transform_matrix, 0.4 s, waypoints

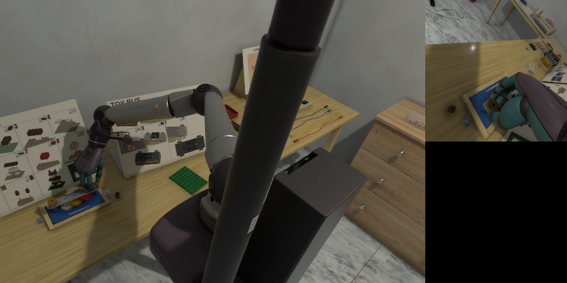R 534 139 833, 0 -1 -100, -48 88 -1, 17, tips 15 31 124, 24 63 125, 6 62 125, -10 42 56, -22 42 51. Base. Camera -192 380 1621, 53 -59 -61, -66 -74 14
matrix: -0.879 -0.476 -0.001 0.534 -0.476 0.879 -0.013 0.139 0.008 -0.011 -1.000 0.833; gripper: 0.017; thumb: 0.015 0.031 0.124; index: 0.024 0.063 0.125; middle: 0.006 0.062 0.125; ring: -0.010 0.042 0.056; little: -0.022 0.042 0.051
base: 0.000 0.000 0.000

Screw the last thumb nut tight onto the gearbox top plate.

matrix: -0.879 0.477 -0.003 0.533 0.477 0.879 0.006 0.138 0.006 0.004 -1.000 0.833; gripper: 0.002; thumb: 0.017 0.048 0.118; index: 0.022 0.055 0.123; middle: 0.006 0.054 0.122; ring: -0.011 0.043 0.056; little: -0.021 0.041 0.052
